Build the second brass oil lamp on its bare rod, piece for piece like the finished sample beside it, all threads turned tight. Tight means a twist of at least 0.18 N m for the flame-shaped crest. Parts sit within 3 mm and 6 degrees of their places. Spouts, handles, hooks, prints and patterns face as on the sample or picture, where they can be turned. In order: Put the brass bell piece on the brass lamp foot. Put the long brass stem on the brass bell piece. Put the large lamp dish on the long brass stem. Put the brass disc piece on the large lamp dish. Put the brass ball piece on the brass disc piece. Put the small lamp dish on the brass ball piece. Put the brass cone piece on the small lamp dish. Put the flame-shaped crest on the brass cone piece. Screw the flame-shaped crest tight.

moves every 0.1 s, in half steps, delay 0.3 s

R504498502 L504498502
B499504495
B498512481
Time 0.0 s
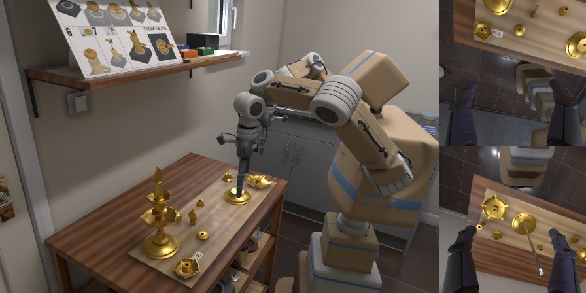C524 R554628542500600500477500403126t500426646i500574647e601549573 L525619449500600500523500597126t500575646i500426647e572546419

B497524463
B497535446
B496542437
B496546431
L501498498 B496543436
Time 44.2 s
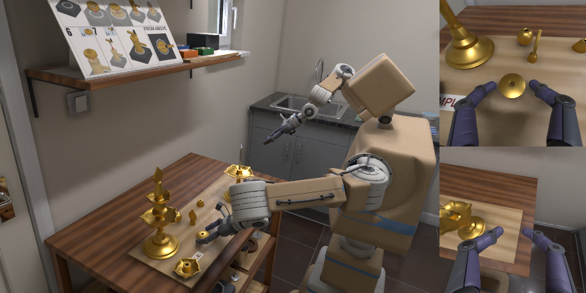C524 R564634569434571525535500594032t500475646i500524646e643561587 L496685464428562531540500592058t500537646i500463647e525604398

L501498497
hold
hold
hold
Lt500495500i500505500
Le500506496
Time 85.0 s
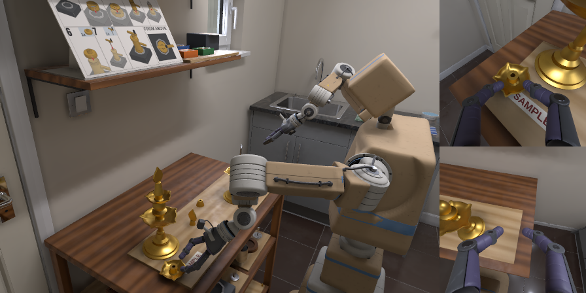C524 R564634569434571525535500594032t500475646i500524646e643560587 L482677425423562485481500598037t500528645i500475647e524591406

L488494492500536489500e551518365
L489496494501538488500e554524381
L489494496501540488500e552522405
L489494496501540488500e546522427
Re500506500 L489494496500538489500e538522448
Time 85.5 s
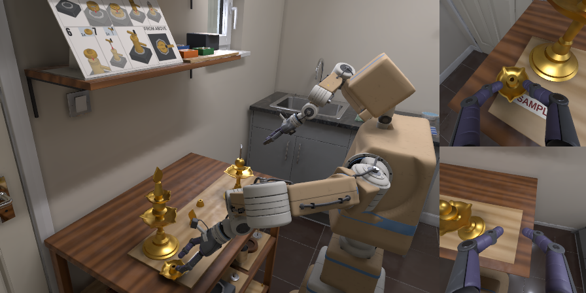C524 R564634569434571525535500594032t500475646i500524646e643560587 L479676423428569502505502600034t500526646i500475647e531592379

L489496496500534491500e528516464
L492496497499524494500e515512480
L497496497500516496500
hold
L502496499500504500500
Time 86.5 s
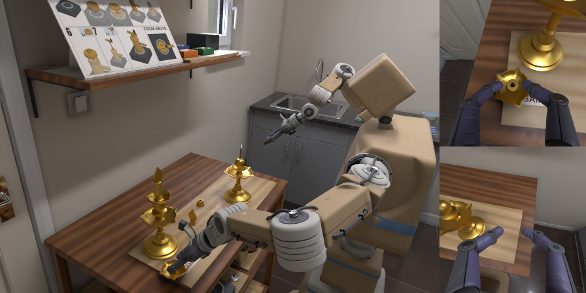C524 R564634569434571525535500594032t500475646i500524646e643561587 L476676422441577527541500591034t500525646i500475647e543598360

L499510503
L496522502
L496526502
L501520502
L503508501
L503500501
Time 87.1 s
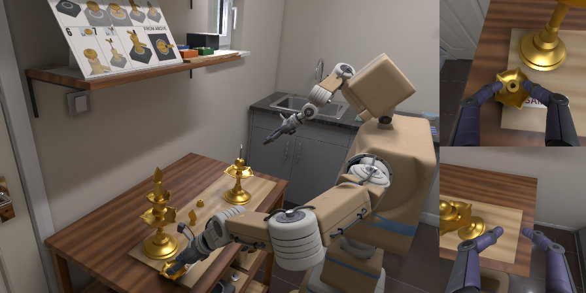C524 R564634569434571525535500594032t500475646i500524646e643561587 L475679422441577526541500591034t500525646i500475647e542598361

hold
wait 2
Lt500495500i500505500
hold
Lt500495500i500505500
Lt500495500i500505500
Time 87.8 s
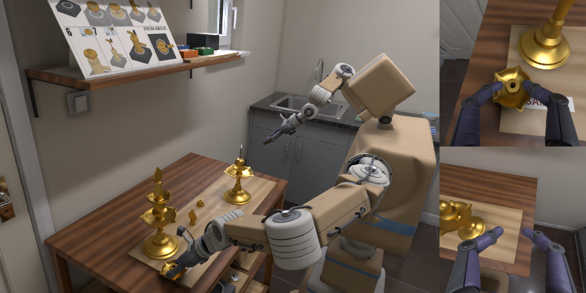C524 R564634569434571525535500594032t500475646i500524646e643561587 L475682423441577526541500591034t500525646i500475647e541599362

Lt500495500i500505500
Lt500498500i500505500
Lt500497499i500505499
Lt500490496i500514494
Lt500484493i500523489
Lt500482492i500525488
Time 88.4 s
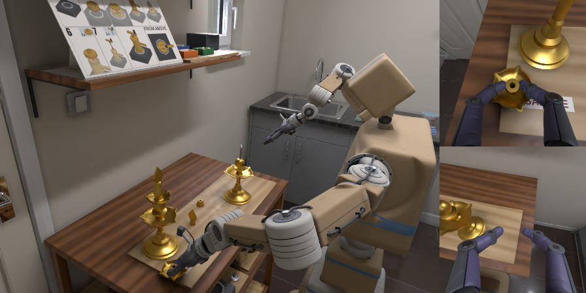C524 R564634569434571525535500594032t500475646i500524646e643561587 L475682423441577526541500591021t500519646i500482647e541599362

hold
Lt500486494i500520491
Lt500491497i500513495
Lt500493498i500510497
hold
hold
Li500511496
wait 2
L502484499
L503470501
L504452505t500491497i500513496
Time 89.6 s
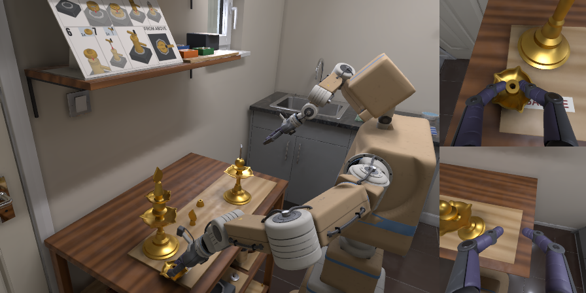C524 R564634569434571525535500594032t500475646i500524646e643561587 L475682423441577526541500591018t500518646i500483646e541599362

L509440511
L522434534500504500500t500490496i500515494
L537438558500506500500t500488495i500518492
L548446577500508500500t500487494i500520491
L553450590500510500500t500485494i500522490
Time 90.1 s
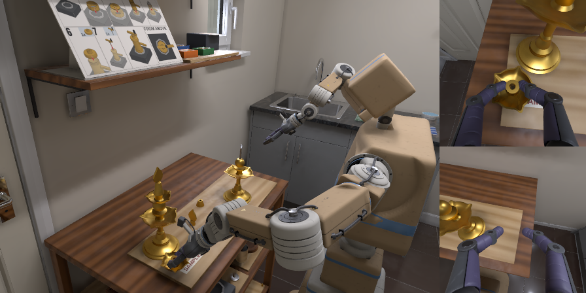C524 R564634569434571525535500594032t500475646i500524646e643561587 L475672424441576527541500591018t500517646i500483647e543597360

L555454594499512498500t500484493i500524489
L555454594500512500500
L557454593500510500500t500484493e461452583
L556454591500510500500i500524489
L556452591500510500500
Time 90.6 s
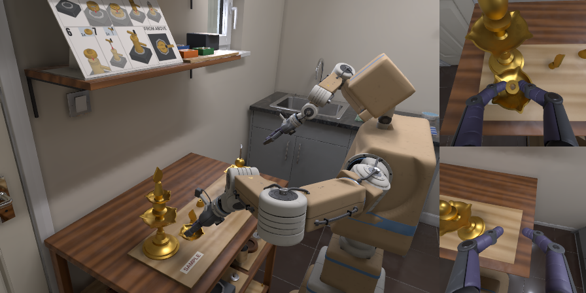C524 R564634569434571525535500594032t500475646i500524646e643561587 L487660445444577532549500587016t500516645i500483646e536591369

L556450591500510500500
L555450589499510498500
L553446588500510500500
L552442586500510500500e508446591
L553440584500510500500e516446585
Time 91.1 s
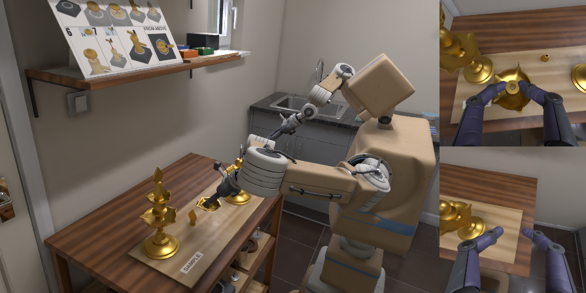C524 R564634569434571525535500594032t500475646i500524646e643561587 L501649468447576537557500582016t500516645i500483646e529579391

L552438582500510500500e523450575
L550436583500512500500e532446571
L549432579500512500500e541442563
L545428576500510500500e541450558
L543430573502510499500e539462553
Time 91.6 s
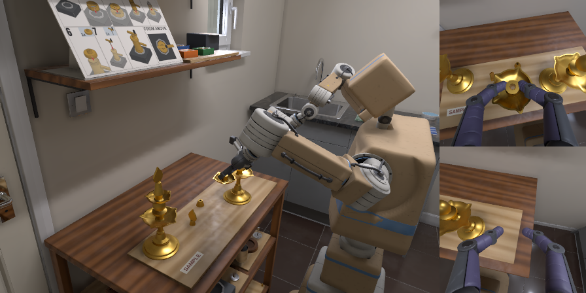C524 R564634569434571525535500594032t500475646i500524646e643561587 L514635490450577541564500577016t500516645i500483646e531566413

L541432567502510499500
L531450550502508499500
L520466530
L511480515501502502500
L507486506501502502500
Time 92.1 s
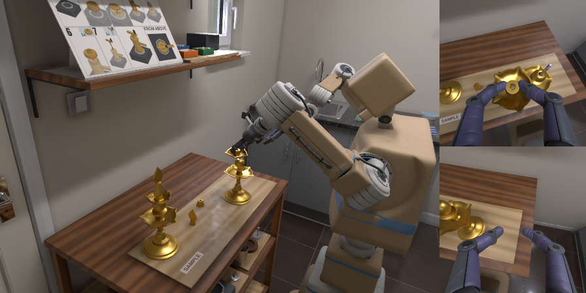C524 R564634570434571525535500594032t500475646i500524646e643560587 L525618510455577545570500571016t500516645i500484646e542553427

hold
hold
L501496497
hold
hold
hold
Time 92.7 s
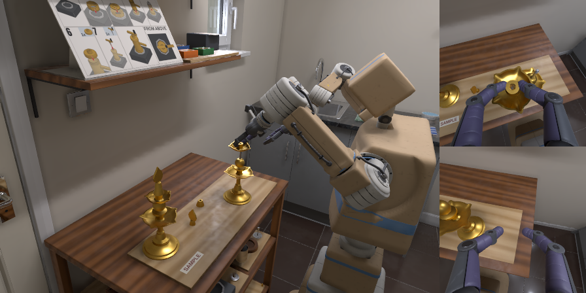C524 R564634570434571525535500594032t500475646i500524646e643560587 L527615513455577546571500570016t500516645i500484646e545551431

hold
hold
hold
L500498496
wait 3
L506496519
L511496543497500499500
L514496566
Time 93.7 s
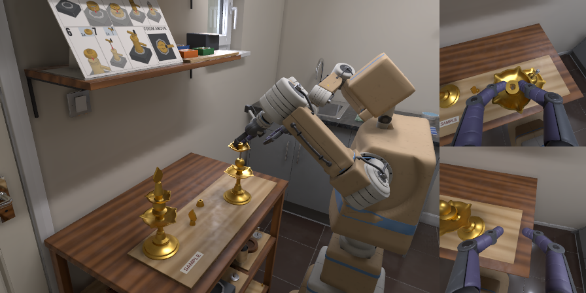C524 R564634570434571525535500594032t500475646i500524646e643560587 L526615513455577546571500570016t500516645i500484646e544551431

L516496574497498499500
L516500565
L511504543
L506506517
L502508504
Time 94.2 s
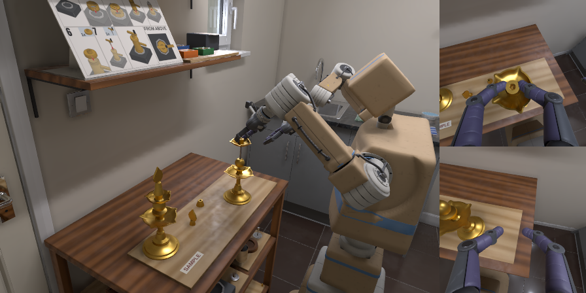C524 R564634570434571525535500594032t500475646i500524646e643560587 L529615525455578544571501570016t500516645i500484646e550552442

L501508497
L503508497
L503508497
L501506497
L500502496
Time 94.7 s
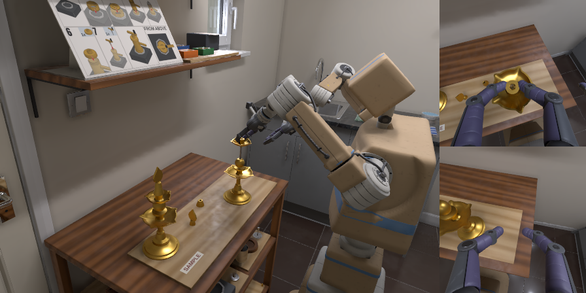C524 R564634570434571525535500594032t500475646i500524646e643560587 L530618531455578544571501571016t500516645i500484646e553555449

hold
hold
hold
L501518497
L501542497
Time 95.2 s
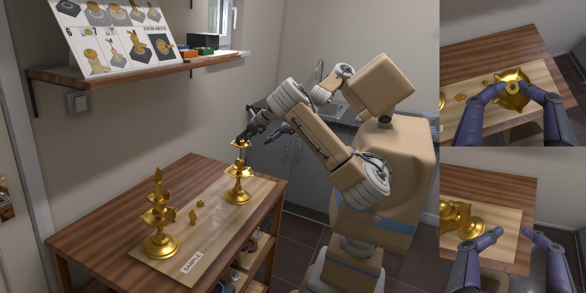C524 R564634570434571525535500594032t500475646i500524646e643560587 L530620531455578544571501571016t500516645i500484646e552555449

L503558497
L502558495
L502544495
L502526495
hold
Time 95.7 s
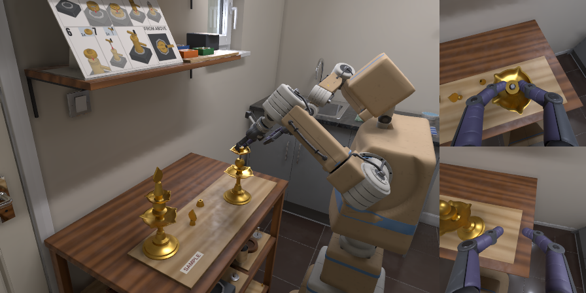C524 R564634570434571525535500594032t500475646i500524646e643560587 L530629531455578544571501571016t500516645i500484646e550559450

L501502497
L501498497
hold
Lt500488495i500519492
Lt500496499i500507498
Lt500501500i500499500
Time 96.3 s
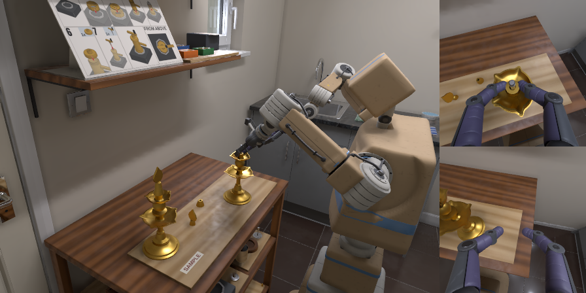C524 R564634570434571525535500594032t500475646i500524646e643560587 L530634531455578544571501571016t500516645i500484646e548563451

Lt500503500i500497500
Lt500505500i500495500
Lt500507500i500494500
hold
Lt500503500
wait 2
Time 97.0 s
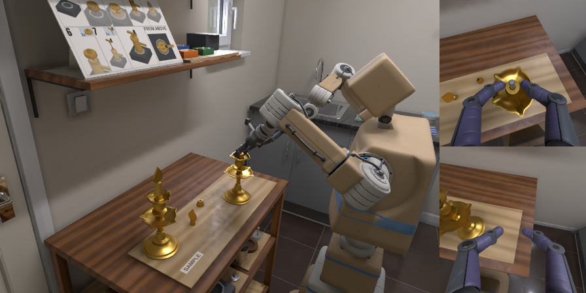C524 R564634570434571525535500594032t500475646i500524646e643560587 L530634531455578544571501571029t500523646i500478646e548563452

hold
L500496496
L500494496
L501494497
L501494497
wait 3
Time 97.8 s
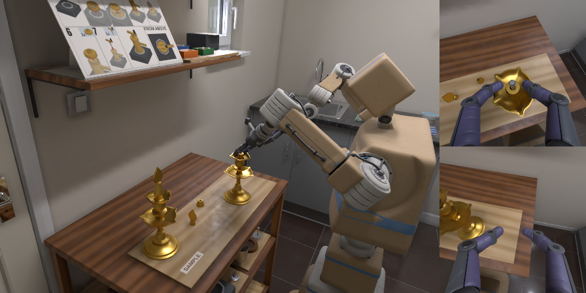C524 R564634570434571525535500594032t500475646i500524646e643560587 L530634531455578544571501571033t500525646i500476646e548562451

L511478486t500504500i500496500
L520460476
L520446461i500497500
L508444450
L483452442503498503500
L456468436504496505500
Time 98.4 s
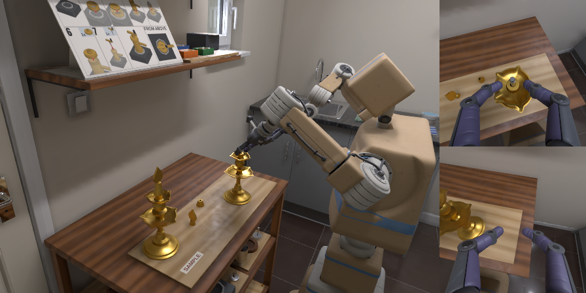C524 R564634570434571525535500594032t500475646i500524646e643560587 L532630529455578544571501571038t500528646i500473646e549560449

L435498439504496505500
L425526444505496506500e456522441
L421552452505496506500
L426566461507496506500
L426576467507496506500
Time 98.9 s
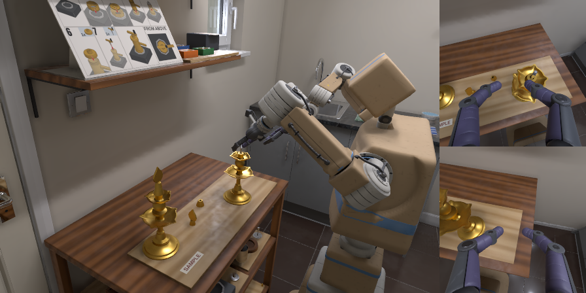C524 R564634570434571525535500594032t500475646i500524646e643561587 L525621516452575545570501572040t500529646i500472647e543555435

L430580472506496508500
L436584480506496508500
L441588487508496507500
L451592498507496506500
L459600507508496507500
